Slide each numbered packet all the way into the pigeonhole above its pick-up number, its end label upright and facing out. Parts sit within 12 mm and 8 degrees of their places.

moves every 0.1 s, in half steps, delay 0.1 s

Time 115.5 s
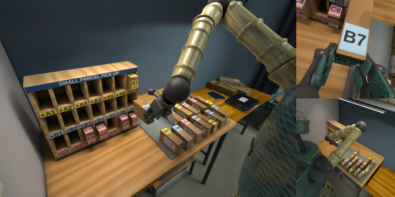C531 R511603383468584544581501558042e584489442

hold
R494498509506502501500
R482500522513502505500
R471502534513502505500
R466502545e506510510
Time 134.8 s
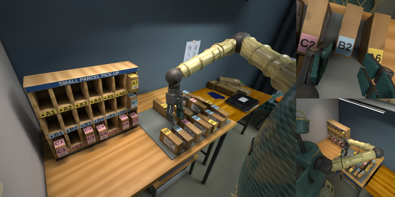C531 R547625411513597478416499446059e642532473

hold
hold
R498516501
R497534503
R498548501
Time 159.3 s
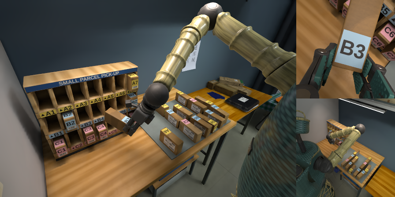C531 R484613370459588524550500587042e567501437

R425482426492538490500e410508421
R425480426488536489500e421516427
R427482429485536486500e429526436
R436484439484530488500e445526448
R452486453486522490500e459526463
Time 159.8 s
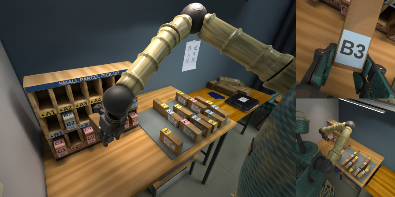C531 R464608350479594526577499564042e546506418

R474490473491512496500e478516480
R490494489496506499500
hold
hold
hold
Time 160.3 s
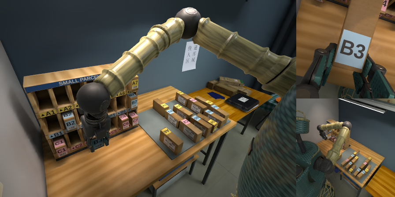C531 R458606345485596522582500557042e543508415

hold
R502500500
R501502502
hold
hold
hold
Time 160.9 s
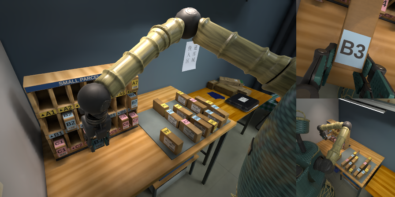C531 R459607345485596522582500557042e543508416

R488498516
R476498533
R469500544e504514515
R465500549e504520517
R465500551
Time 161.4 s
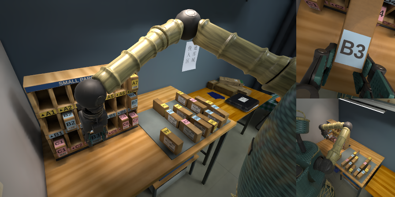C531 R452607354485597521582500557042e544511419

R463498553
R463498553e503512511
R463500553e503516513
R464502553e502516511
R465502551e501512506
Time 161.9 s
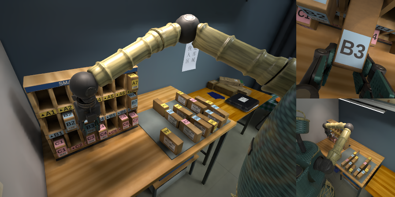C531 R442607369485597521582500557042e545515422

R469502544e497514503
R475504535
R485504521
hold
hold
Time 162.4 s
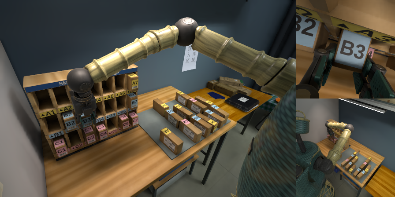C531 R437608376484596522582500557042e545517422

hold
R500502500498500500510
R500502500498500500506
hold
hold
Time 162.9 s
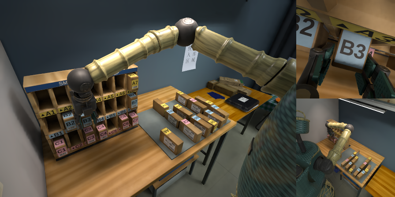C531 R437608377485596521582500557048e545517422

R509498490
R519498472
R532498454e499488494
R541500440e499488494
R547502450e504486499
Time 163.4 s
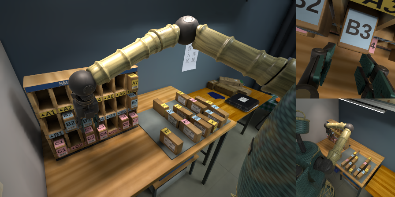C531 R443608368484596521582501557048e545514421

R551502475e514484510
R560506508500500500511e530488530
R575512539e548488549
R583516557500500500500e562488560
R585516564e567488562
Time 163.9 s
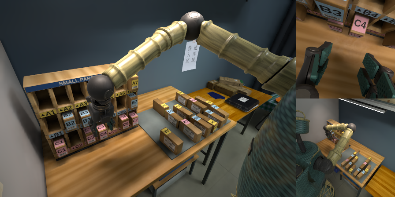C531 R461611371484596522582501558059e555510431

R583514563502500499500e568492560
R583516565e572496561
R581516567e573500557
R578516570e579500556
R577516572e583502555
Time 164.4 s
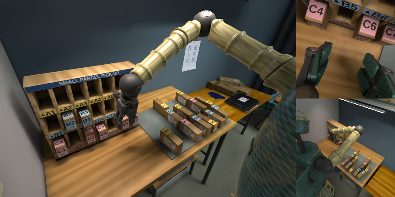C531 R483615390483596523582500558059e575509447

R578516570e584502551
R576516570e585504547
R575516572e590508546
R574514576499500498500e594510543
R572514575e597512540
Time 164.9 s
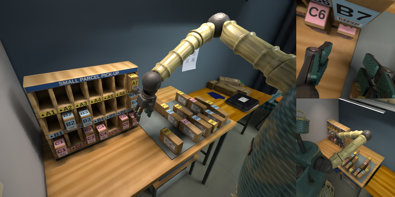C531 R503619410484596522582500558059e600511460

R568514576497502497500e598516536
R568514578497502497500e599516532
R562512583495500497500e597518525
R560512584493500494500e597522524
R556510590492500492500e592524518
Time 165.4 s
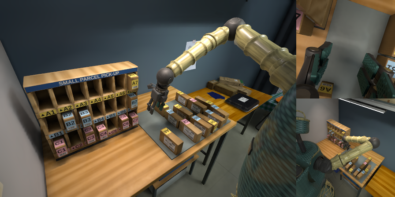C531 R523623434487598517582501558059e627516469

R550508592492500492500e583524514
R546508589490502491500e574522510
R547508587488502491500e566522506
R542508574490500491500e550520504
R531506557493500494500e534516502
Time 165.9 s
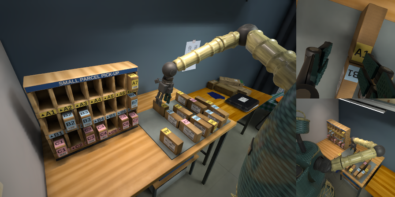C531 R534626456494600508582500557059e647523471

R518502535495500495500
R507500512
hold
hold
hold
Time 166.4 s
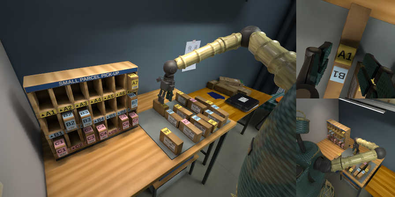C531 R537626460496600505582500557059e650524471

hold
hold
R499498498
hold
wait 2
R500512500
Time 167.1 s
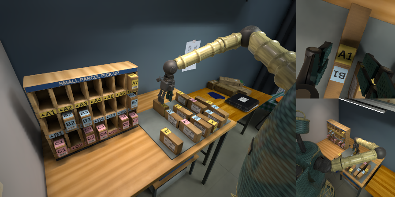C531 R537626460496600506582500557059e650523471

R502526500500502500500
R502540499
R500548498e488522505
R500550498
R500550500
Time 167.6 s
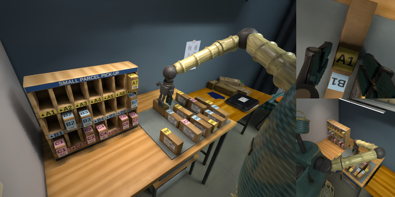C531 R537637460497600505583500556059e647527472

R500544500
R500534498
R499518498
hold
hold
